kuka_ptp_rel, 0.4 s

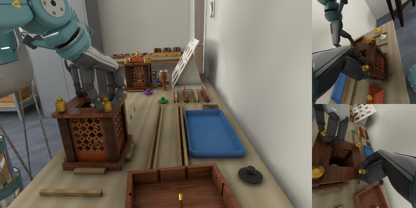R joints 53 35 -71 108 49 -58 16, 429 -53 999, 0 0 -100, 61 79 0, 15, tips 15 32 124, 25 63 125, 6 62 125. L joints 38 41 -68 131 34 -68 25, 317 61 997, 0 1 -100, -59 81 1, 22, tips 15 -27 125, 24 -63 125, 6 -65 125. Torso joints 451. Base. Camera 590 -494 1153, -9 94 -34, 100 8 -5

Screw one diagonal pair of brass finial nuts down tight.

R: GRIP(0.7)
L: PTP_REL {A1 14.83, A2 -3.08, A3 -7.02, A4 -17.29, A5 44.56, A6 2.18, A7 -61.46}
L: GRIP(2.1)
L: SET_thumb({thumb_x 2.1, thumb_y -17.5, thumb_z -5.6})
L: SET_index({index_x -0.6, index_y 7.3, index_z -2.9})
L: SET_middle({middle_x -1.1, middle_y 10.2, middle_z -3.7})
